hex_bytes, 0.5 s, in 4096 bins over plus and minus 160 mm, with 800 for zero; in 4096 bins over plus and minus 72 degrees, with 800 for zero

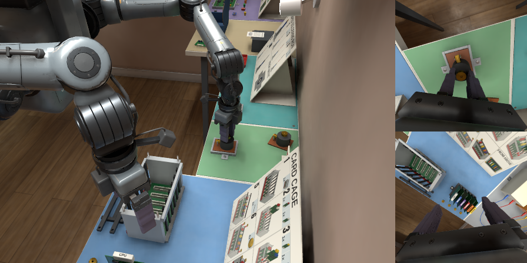R -137 495 361, 4 100 0, 61 -3 -80, 94. L 80 760 850, 0 100 0, 61 0 79, 29. Base. Camera 825, -2 66 75, 100 3 0

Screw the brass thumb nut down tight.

8008008008008008000008057FF7FF7FD7F9553D70800800800
